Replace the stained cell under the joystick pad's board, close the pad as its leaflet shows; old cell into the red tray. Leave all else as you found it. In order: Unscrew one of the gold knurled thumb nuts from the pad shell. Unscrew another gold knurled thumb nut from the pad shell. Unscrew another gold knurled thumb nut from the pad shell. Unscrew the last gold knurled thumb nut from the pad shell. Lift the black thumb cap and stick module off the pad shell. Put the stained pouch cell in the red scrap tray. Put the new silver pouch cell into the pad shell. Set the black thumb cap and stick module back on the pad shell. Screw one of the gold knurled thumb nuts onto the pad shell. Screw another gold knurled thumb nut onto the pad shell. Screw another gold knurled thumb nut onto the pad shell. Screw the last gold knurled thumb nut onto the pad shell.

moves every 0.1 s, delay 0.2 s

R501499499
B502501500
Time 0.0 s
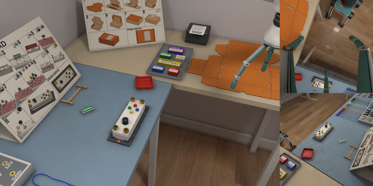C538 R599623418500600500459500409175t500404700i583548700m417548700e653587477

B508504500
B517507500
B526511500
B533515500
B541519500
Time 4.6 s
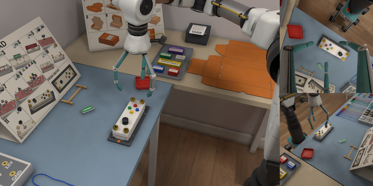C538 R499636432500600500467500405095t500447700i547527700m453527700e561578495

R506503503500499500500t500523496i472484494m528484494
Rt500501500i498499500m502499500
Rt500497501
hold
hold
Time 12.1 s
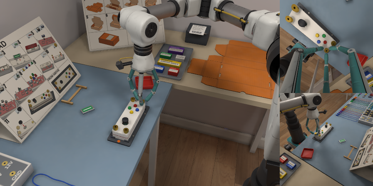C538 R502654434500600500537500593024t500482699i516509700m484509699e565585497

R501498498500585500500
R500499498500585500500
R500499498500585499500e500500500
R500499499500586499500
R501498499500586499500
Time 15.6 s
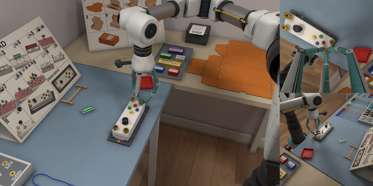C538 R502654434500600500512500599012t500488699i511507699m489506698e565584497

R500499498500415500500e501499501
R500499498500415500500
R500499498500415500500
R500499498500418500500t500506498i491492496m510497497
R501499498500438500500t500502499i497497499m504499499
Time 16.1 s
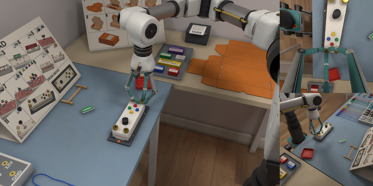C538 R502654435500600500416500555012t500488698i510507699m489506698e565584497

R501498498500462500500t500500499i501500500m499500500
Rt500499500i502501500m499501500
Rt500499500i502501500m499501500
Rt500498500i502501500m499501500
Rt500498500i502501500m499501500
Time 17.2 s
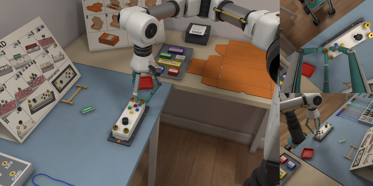C538 R502654434500600500400500496023t500482699i515509699m485509699e565584497

R501497499500579500500
R501498499500583500500e503500501
R501498499500585500500
R501498498500586500500
R501499498500586500500
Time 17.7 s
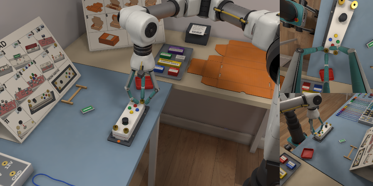C538 R502653434500600500432500574024t500482700i516509699m484509699e565584497

R500499499500585500500e502500501
R500499499500585500500
R500498499500585500500
R501498499500586500500
R501499499500586500500e502500501
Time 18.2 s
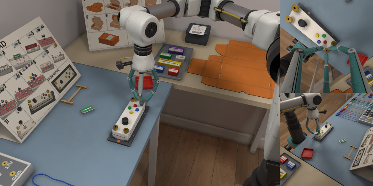C538 R502653434500600500537500593024t500482700i516509699m484509699e565584497

R501499499500586500500
R500498498500585500500
R500498498500585500500
R500498498500585499500e500500500
R500499499500585499500
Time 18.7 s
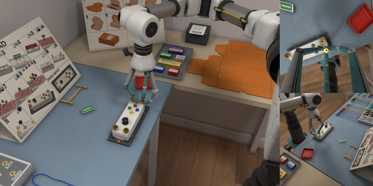C538 R502653434499600500600501507024t500482700i516509699m484509699e565584497

R501499499500585499500
R501499499500585500500
R501499499500586500500
R500499499500586500500e501500500
R500500499500586500500
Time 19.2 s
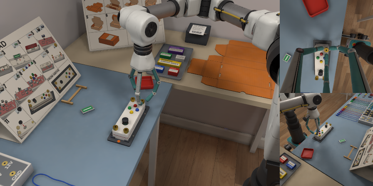C538 R502653434500600500550500414024t500482700i516509699m484509699e565584497

R500501499500581500500t500503500i498499500m502499500
R501501498500561500500t500505500i496498500m503498500
R501501498500537500500t500505500m503498500
R501501498500518499500t500504500i496498500m503498500
R500501498500503500500t500501500i500499500m501500500
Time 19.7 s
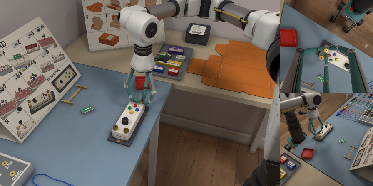C538 R502654434500600500453500412018t500485700i514508699m486508699e565585497

R500500499500478500500t500505498i495497498m505497498
R500500499500452500500t500509496i490494496m510494496
R501499499500431500500t500512496i488493495m512493495e502498501
R500499498500421500500
R500499498500417500500t500510497i490492496
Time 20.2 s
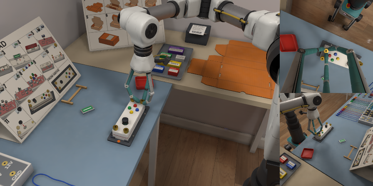C538 R502654435500600500469500405013t500487699i510507699m489506698e565585497

R500499498500415500500
R500499498500414501500e502499501
R500499498500414501500
R500499498500414501500
R501499498500414500500
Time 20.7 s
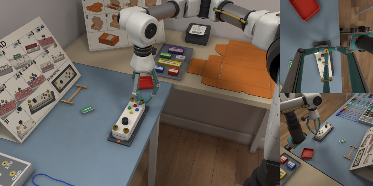C538 R502654435500600500570500429012t500487699i511507699m490507698e565584497

R500499498500414500500e502499501
R500499498500415500500
R500499498500415501500
R501499498500415501500
R501499498500414501500i489491495m509492496
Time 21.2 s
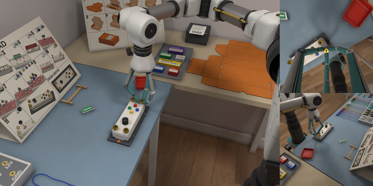C538 R502654435500600500595500532012t500488699i511507699m490507698e565584497

R501499498500414500500e502499501
R500499498500414500500
R500499498500414500500
R501499498500414500500
R501499498500414500500m512492496
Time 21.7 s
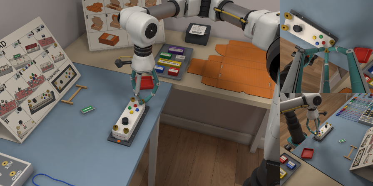C538 R502654434500600500512500599012t500488699i511507699m489507698e565584497

R501499499500414500500e502499501
R501499499500415500500
R501499499500415500500
R500499499500419500500t500507498i492495497m510495496
R500498499500439500500t500502499i497498499m503498499
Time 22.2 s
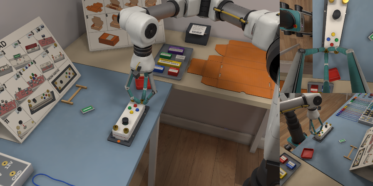C538 R502654434500600500416500554012t500488699i510506698m488506699e565584497

R500498499500466500500t500499500i501500500m499500500
R500497499500507500500t500499500i501501500m499501500e502498501
R501497499500542500500t500499500i502501500m499501500
R501496499500567500500t500498500i502501500m498502500
R501497499500579500500t500497500i502501500
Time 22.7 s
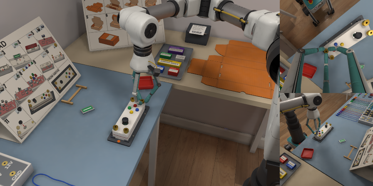C538 R502654434500600500401500510016t500486699i512507699m486508699e565583497

R501497499500584500500t500498500e503499501
R500498499500585500500t500498500i502501500
R500498498500585500500t500498500
R500499498500585500500i502501500
R501499499500585500500i501501501m499501500
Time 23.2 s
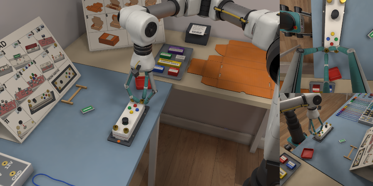C538 R502653434500600500451500587021t500483699i515508699m484509699e565583497

R501499499500586500500i501501501e502499501
R501499499500586500500
R500498499500586500500
R500498498500585499500
R500498499500585499500
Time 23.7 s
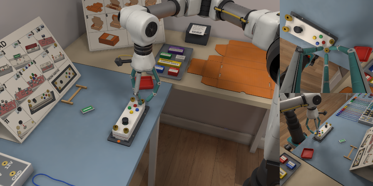C538 R502653434500600499566501575025t500482699i516509700m483510699e565583497

R501499498500585499500e501500500
R501499499501585500500
R501499498501586500500
R501499498501586500500
R500499499500586500500e502500501
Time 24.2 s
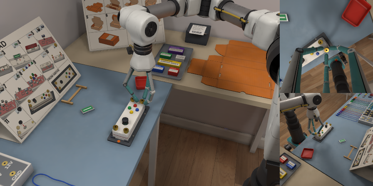C538 R502653434500600500599500485025t500482699i516509700m483510699e565583497

R500499499500585500500
R500498499500585500500
R500499499500585500500
R500500499500586500500e501501501
R501501499500582500500t500502500i497499500m502499500
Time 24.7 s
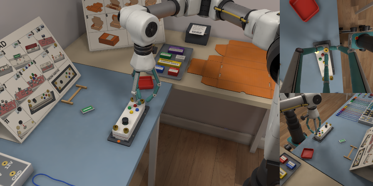C538 R502653434500600500530500404025t500482699i516509700m483510699e565583497

R501502499500562500500t500504500i496498500m504498500
R501502499500538500500i496497500
R500501499500518500500t500504500i496497500m504498500
Rt500504500m503498500
R500500498t500503499i495498498m504497499
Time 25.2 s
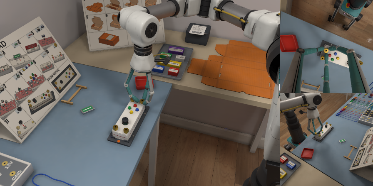C538 R502654435500600500447500415017t500485699i512507700m487508699e565584497

Rt500507497i490495495m508495496
Rt500510496i486493494m512493495
Ri488493495
R501499498500496500500
R501499498500475500500
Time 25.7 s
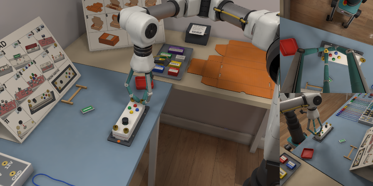C538 R502654434500600500444500417013t500486699i510506699m489506698e565584497

R501499498500451500500
R500499499500430500500e503499501
R500499499500420500500t500507498i491494497m510497497
R500498499500416500500t500506498i493494497m509499497
R500499499500415500500t500507498i491493497m511498497
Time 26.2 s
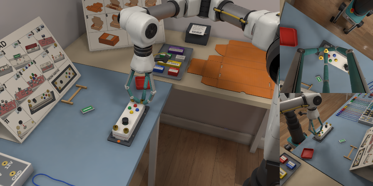C538 R502654434500600500489500401012t500487699i510506699m488505698e565584497

R500499498500415500500t500509497i490492495m512497496
R500499498500415501500i488492495m512495496e503499502
R501499498500415501500
R501499499500414501500m511495496
R501499499500414500500
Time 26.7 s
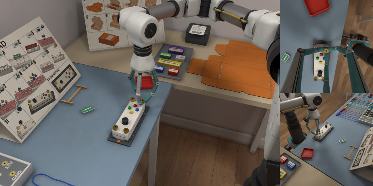C538 R502654434500600500584500446012t500487698i511506699m490506698e565584497

R500499499500414500500
R500499498500414500500e502499501
R500499498500414501500
R500499498500414501500
R501499498500415501500
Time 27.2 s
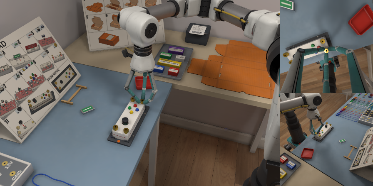C538 R502654434500600500585500552012t500487698i511506699m489506698e565583497

R501499499500415500500
R500499499500415500500t500507498i488490495m512495496e502499501
R500499498500414500500
R500499498500414500500
R500499498500414500500
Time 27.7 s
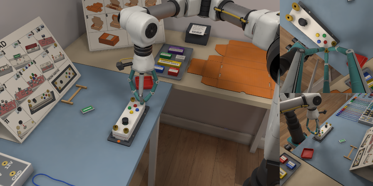C538 R502654435500600500490500600012t500488698i511506699m489506699e565583497

R500499498500414500500m513496496
R500499498500414500500e501499501
R500499498500418500500t500506498i492493496m510497496
R501498498500439500500t500502499i497498499m503499499
R501498498500467500500t500499500i501500500m499500500
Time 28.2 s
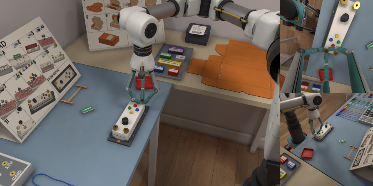C538 R502654435500600500406500534012t500487698i510506699m489507699e564583497

R501497498500508500500t500499500i502501500
R501497499500543500500t500498500m499501500
R500496499500567500500t500498500i502501500m499502500
R500497499500579500500i502501500e503499501
R500497499500583500500i503502500m499501500
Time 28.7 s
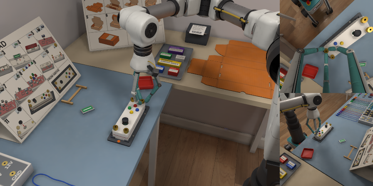C538 R502654434500600500402500519017t500485698i512507699m486507699e565583497

R501498499500585500500t500498500m499501500
R501498499500585500500m499501500
R501499499500585500500t500498501i501500501e502500501
R500499499500585500500
R500499498500586500500m499500500
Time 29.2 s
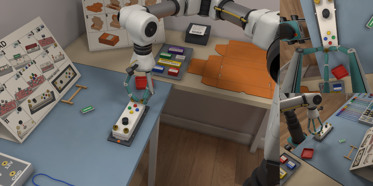C538 R502653434500600500471500596023t500482699i515509699m485509699e565583497

R500498498500586500500
R501498499500586500500e503499501
R501498499500585500500
R501499499500585500500
R501499499500585499500
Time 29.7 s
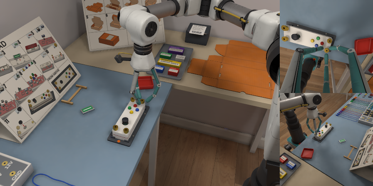C538 R502653434500600499574501567024t500481700i516509700m484509699e565583497

R500499499500585499500
R500499499500586499500e500499500
R500499498501586500500
R501499498501586500500
R501498498500585500500
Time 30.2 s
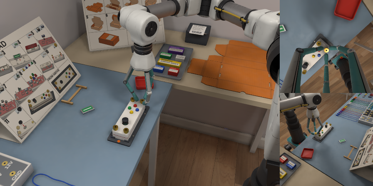C538 R502653435500600499593500463024t500481700i516509700m484509699e565583497

R501498499500585500500
R500499499500585500500e502500501
R500500499500585500500
R500501499500582500500t500503500i497498500m502499500
R500501499500561500500t500505500i495497500m504498500
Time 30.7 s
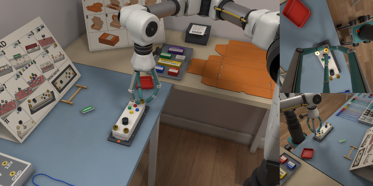C538 R502653434500600500508500400024t500481700i516509700m484509699e565583497

R501502499500538500500t500505500i495497500
Rt500504500i496498500m504498500
R501501498500503500500t500502500i497499499m501499500
R500500498500478500500t500505498i492496497m506496498
R500500499500452500500t500507497i490494496m508495497e502499501
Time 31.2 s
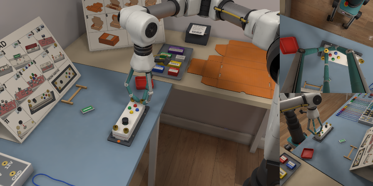C538 R502654434500600500446500416015t500486700i512507700m488507699e565583497

R500500499500431500500t500508497m509495496
R500499499500421500500m509497497
R500499499500417500500t500509497i491493496m510496496
R500499498500415500500t500510497i489492495m511495496
R500499498500414500500i488491495m511494496e501499501
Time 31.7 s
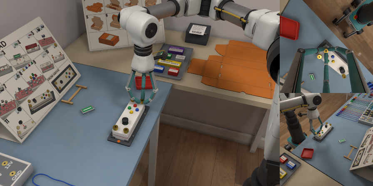C538 R502654435500600500510500401013t500487699i510507699m489506699e565583497

R500499498500414501500
R500499498500414501500i488490495
R500499498500414501500t500510496
R500499498500414500500e502499501
R500499498500415500500
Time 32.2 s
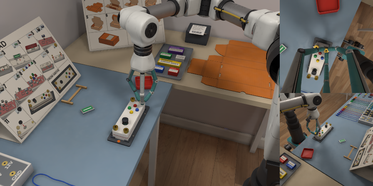C538 R502654435500600500594500466012t500487699i510506699m490507698e565583497

R500499498500415500500
R501499498500415501500
R501499498500414501500
R501499498500414500500t500509497m510492495e502500501
R501499498500414500500
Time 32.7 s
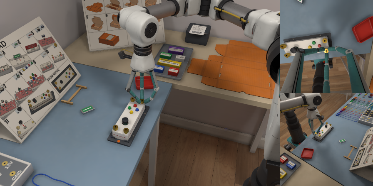C538 R502654435500600500572500570012t500488698i511506699m490507699e565583497

R500499498500414500500
R501499498500414500500
R501499498500414500500e502500501
R501499498500414500500
R501499498500415500500
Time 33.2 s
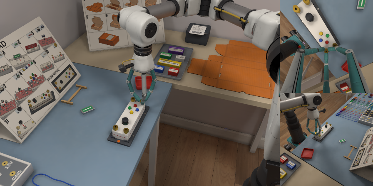C538 R502654434500600500468500595012t500488698i511505699m488506698e565583497

R501499499500415500500
R501499499500416500500e502499501
R501496499500420500500t500509498m513494496
R500493499500428500500
R500493499500449500500i487494494m513493495
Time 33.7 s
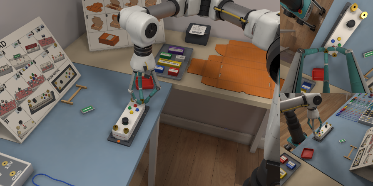C538 R502654434500600500401500513012t500488698i510504699m488506698e565583497

R500495499500470500500
hold
hold
hold
Rt500505498i491497497m508494497
